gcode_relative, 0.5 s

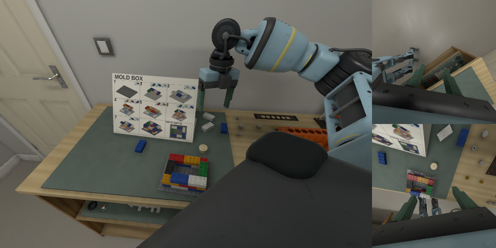R 402 -377 279, -7 10 -99, -33 -94 -7, 88. L 358 327 323, 0 0 -100, 100 -5 0, 46. Base. Head -37 42. Camera 126 -50 571, 59 -45 -67, -60 -80 0

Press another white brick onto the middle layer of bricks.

T1 G91 G1 X35.0 Y-46.9 Z-52.2 A4.1 B5.6 C-18.8 S76.0
